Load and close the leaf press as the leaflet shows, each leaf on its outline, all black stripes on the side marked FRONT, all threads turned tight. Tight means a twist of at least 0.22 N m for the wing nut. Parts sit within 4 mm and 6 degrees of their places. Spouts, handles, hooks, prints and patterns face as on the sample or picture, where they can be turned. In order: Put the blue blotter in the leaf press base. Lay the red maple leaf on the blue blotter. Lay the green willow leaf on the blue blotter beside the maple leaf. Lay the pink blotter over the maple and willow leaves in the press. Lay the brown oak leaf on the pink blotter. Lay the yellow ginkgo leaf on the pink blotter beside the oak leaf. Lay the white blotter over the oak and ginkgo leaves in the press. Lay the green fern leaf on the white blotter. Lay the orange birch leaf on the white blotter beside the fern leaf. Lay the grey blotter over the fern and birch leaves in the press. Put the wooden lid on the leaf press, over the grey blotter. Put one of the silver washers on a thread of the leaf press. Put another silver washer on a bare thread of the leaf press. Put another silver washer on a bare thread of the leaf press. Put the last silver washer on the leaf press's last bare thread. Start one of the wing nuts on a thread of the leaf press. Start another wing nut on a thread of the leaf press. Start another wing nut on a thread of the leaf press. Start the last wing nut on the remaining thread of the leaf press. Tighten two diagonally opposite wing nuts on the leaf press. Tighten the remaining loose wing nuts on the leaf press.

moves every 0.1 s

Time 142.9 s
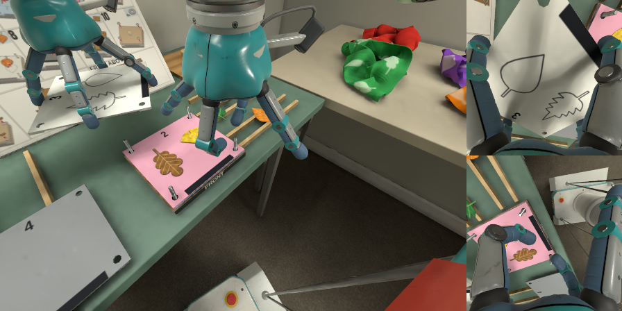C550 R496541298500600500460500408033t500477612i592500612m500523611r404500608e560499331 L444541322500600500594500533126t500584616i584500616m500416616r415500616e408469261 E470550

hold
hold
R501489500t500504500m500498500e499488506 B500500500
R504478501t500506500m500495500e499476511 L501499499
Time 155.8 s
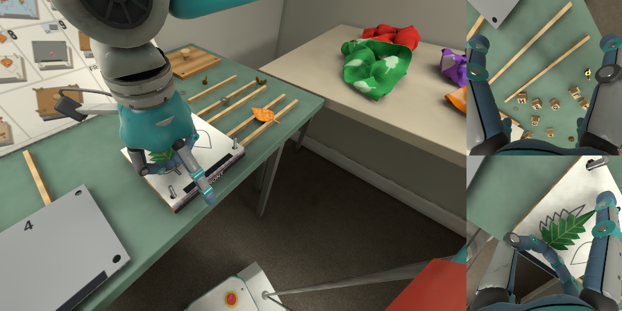C550 R475555296497600503569500573000t500495612i584500618m500506612r417500618e540494330 L398534238500600500578500437126t500586615i585500615m500414615r414500615e367449180 E470550

R502510498500499500500
R502510498
R501506499500499500500
hold
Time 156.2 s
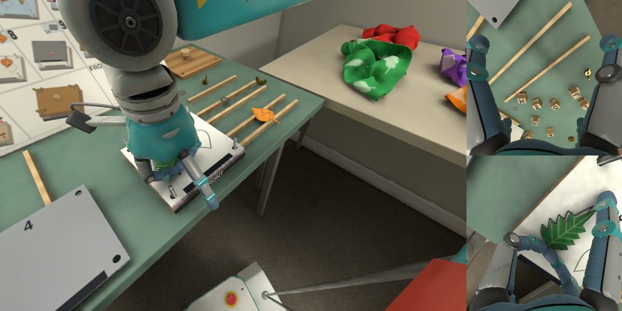C550 R475559296497600503568500574000t500495612i584500618m500506612r417500618e541496329 L398534238500600500578500437126t500586615i585500615m500414615r414500615e367449180 E470550

hold
hold
Rt500502498m500497498
Rt500499500i499500500m500499500
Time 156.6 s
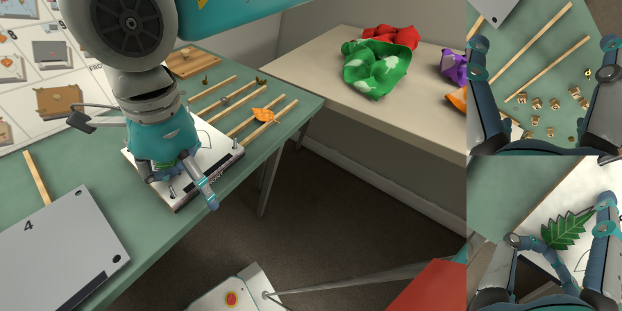C550 R475559296497600503568500574000t500495612i584500617m500506612r417500618e541496329 L398534238500600500578500437126t500586615i585500615m500414615r414500615e367449180 E470550

Rt500498500i499500500m500502500
Rt500497500i500500501m500503500
Rt500496500i499500501m500505500
Rt500493500i502500499m500507500r496500498
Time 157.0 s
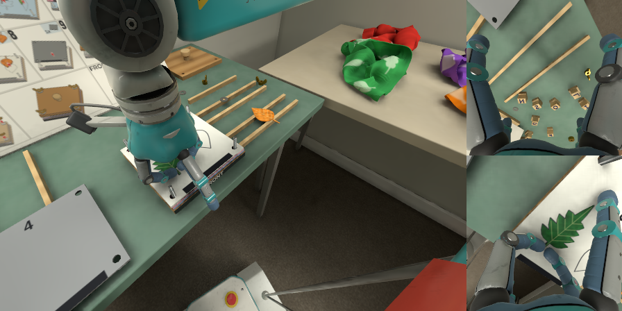C550 R475559296497600503568500574003t500492612i585500617m500509612r417500618e541496329 L398534238500600500578500437126t500586615i585500615m500414615r414500615e367449180 E470550

Ri505500497r492500495
Ri506500496r491500494
Ri510500492r491500493
Ri506500495
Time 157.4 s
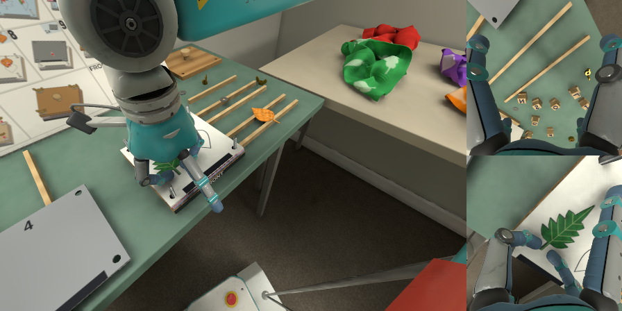C550 R475559296497600503568500574014t500487612i592500612m500514612r408500612e541496329 L398534238500600500578500437126t500586615i585500615m500414615r414500615e367449180 E470550

Rr495500496
Ri503500497
hold
Ri503500497
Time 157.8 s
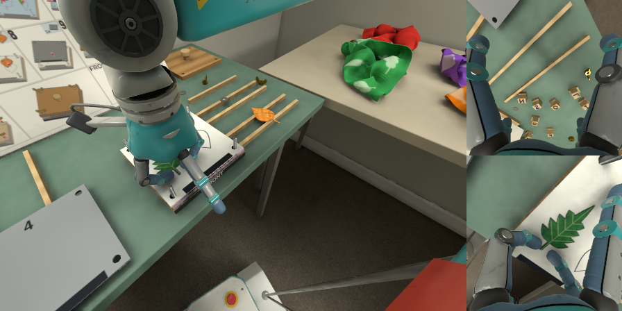C550 R475559296497600503568500574015t500486612i593500611m500514612r404500608e541496329 L398534238500600500578500437126t500586615i585500615m500414615r414500615e367449180 E470550

Ri502500498
R500494499
R500485499i502500498
R502474501i502500498
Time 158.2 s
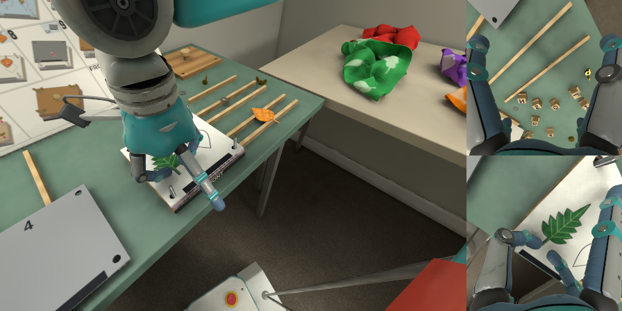C550 R475555296497600502567500574015t500486612i592500612m500514612r404500608e540495330 L398534238500600500578500437126t500586615i585500615m500414615r414500615e367449180 E470550

R504463503i504500496
R514464511
R530477522
R542489531499501499500
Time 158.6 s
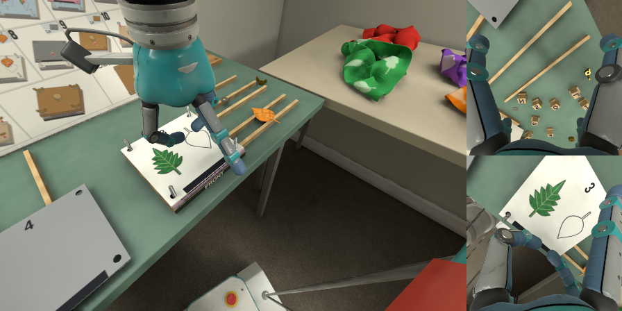C550 R484544303497600503568500574015t500486612i592500612m500514612r404500608e548487335 L398534238500600500578500437126t500586615i585500615m500414615r414500615e367449180 E470550

R546496533
R545498533499500499500
R545499533499500498500
R546499534
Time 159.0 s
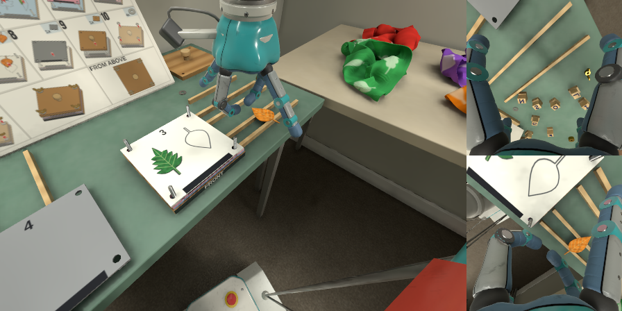C550 R504543318499600501568500573015t500486612i592500612m500514612r404500608e571481338 L398534238500600500578500437126t500586615i585500615m500414615r414500615e367449180 E470550

R546501535499501499500
R541509530
R532522523500500499500
R521528515500500499500
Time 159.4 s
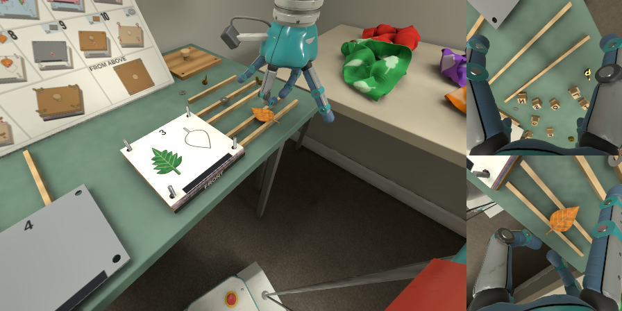C550 R518548330500600500569500573015t500486612i592500612m500514612r404500608e589478335 L398534238500600500578500437126t500586615i585500615m500414615r414500615e367449180 E470550

R510525507
R503518502
R501510500
R500504500
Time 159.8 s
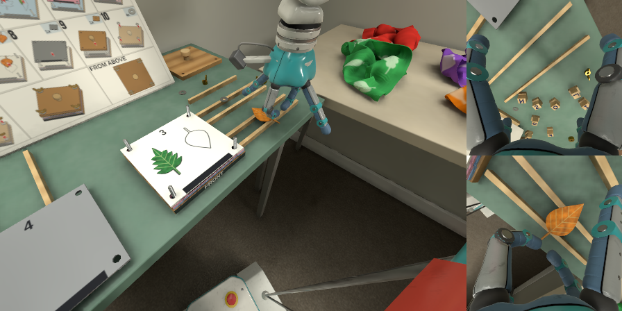C550 R521557332500600500569500573015t500486612i592500612m500514612r404500608e591481333 L398534238500600500578500437126t500586615i585500615m500414615r414500615e367449180 E470550

R500501499
R500500499
hold
hold
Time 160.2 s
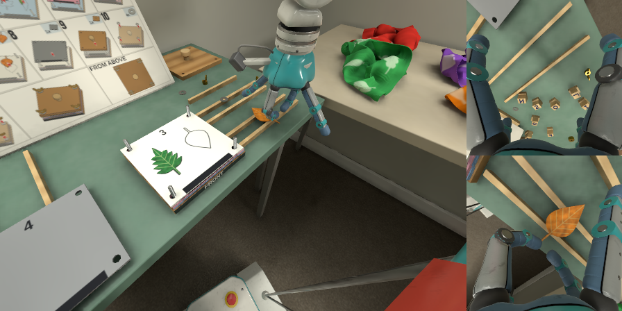C550 R521558332500600500569500573015t500486612i592500612m500514612r404500608e590482333 L398534238500600500578500437126t500586615i585500615m500414615r414500615e367449180 E470550

R499506500
R499513501
R500513501
R501510500
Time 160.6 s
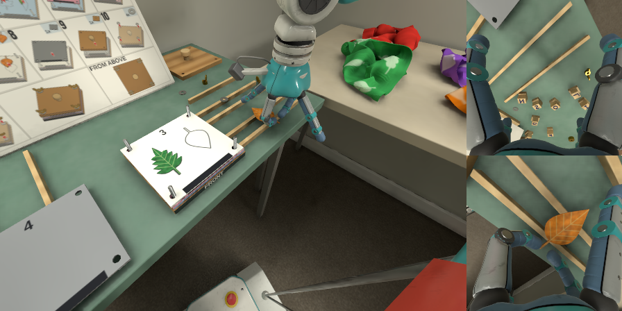C550 R520562332500600500569500572015t500486612i592500612m500514612r404500608e590484333 L398534238500600500578500437126t500586615i585500615m500414615r414500615e367449180 E470550

R500505499
R500501499
hold
Rt500505500m500495500
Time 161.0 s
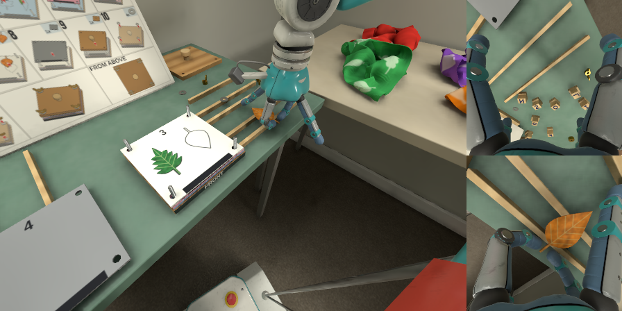C550 R520564332500600500569500572015t500486612i592500612m500514612r404500608e589485333 L398534238500600500578500437126t500586615i585500615m500414615r414500615e367449180 E470550

Rm500494500
Rt500506499
Rt500506499m500494499
Rt500505499m500494499
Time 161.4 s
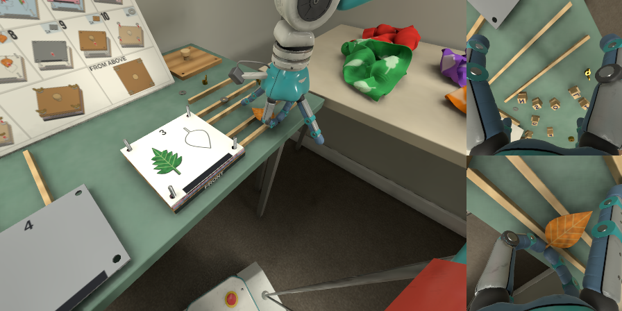C550 R520564332500600500569500573001t500494611i592500612m500508612r404500608e589485333 L398534238500600500578500437126t500586615i585500615m500414615r414500615e367449180 E470550

Rt500505500m500494499
Rt500501499i504500497m500496498r501500501
Rt500502498i501500499m500495496r503500503
Ri499500501r505500504
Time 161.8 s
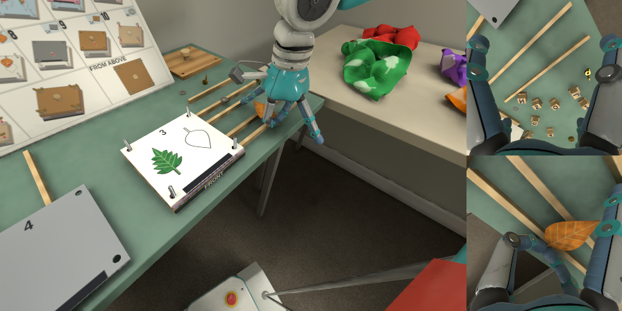C550 R520564332500600500569500573000t500494611i594500611m500506612r405500610e589485333 L398534238500600500578500437126t500586615i585500615m500414615r414500615e367449180 E470550

Rt500504497i497500503m500494496r505500504
Ri495500504r505500504
R500497499i497500503r505500504
R500491499t500504498i497500502r505500504
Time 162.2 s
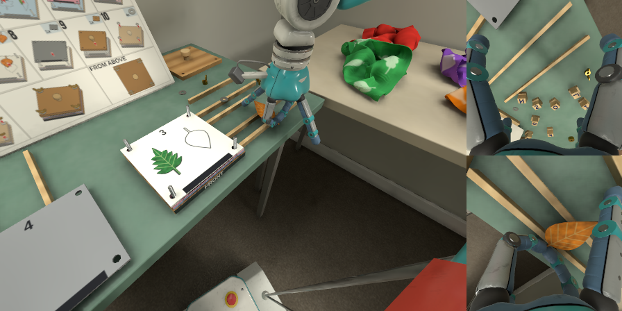C550 R520563332500600500569500573000t500495611i590500614m500506612r411500614e589485333 L398534238500600500578500437126t500586615i585500615m500414615r414500615e367449180 E470550

R500483500
R499473500500502500500r501500500
R497466499500507500500
R489464497500521500500
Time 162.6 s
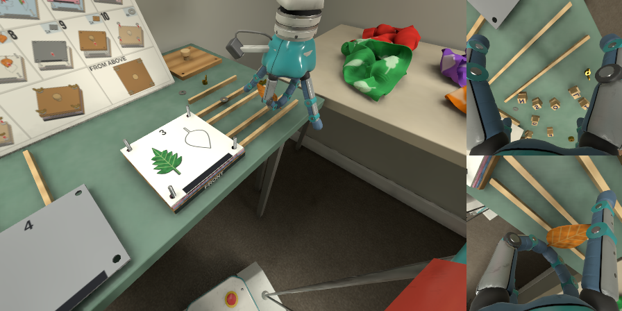C550 R519551332500600500575500567000t500495611i585500617m500506613r415500617e590480334 L398534238500600500578500437126t500586615i585500615m500414615r414500615e367449180 E470550

R482468495500535500500
R478478495501544500500
R477488494501547500500
R476494494501549500500e476509504
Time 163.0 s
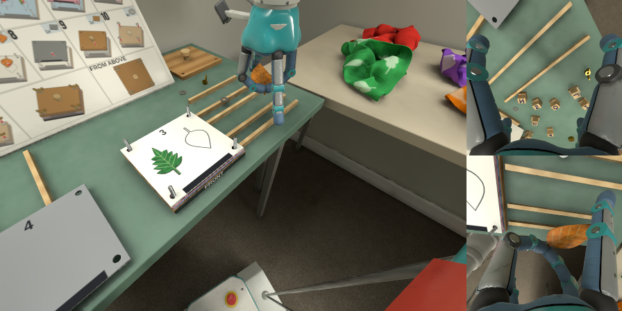C550 R510543329500600501600500508000t500495611i585500618m500506613r416500618e583481336 L398534238500600500578500437126t500586615i585500615m500414615r414500615e367449180 E470550

R476497494501548500500
R476498494501548500500
R476499494501548500500
R476499494501549500500
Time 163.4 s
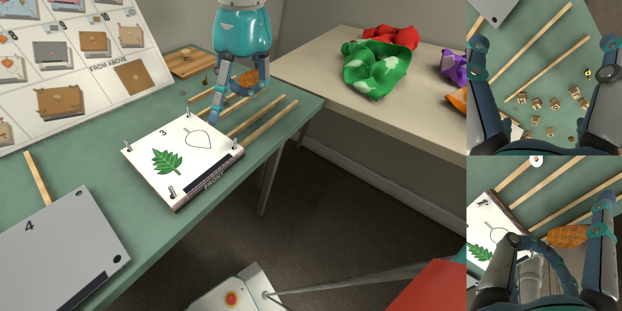C550 R499543327501600501580500440000t500495611i585500618m500506613r416500618e572486336 L398535238500600500578500437126t500586615i585500615m500414615r414500615e367449180 E470550

R476499494501549500500
R477499494501548500500
R477499494501548500500
R476499495501548499500
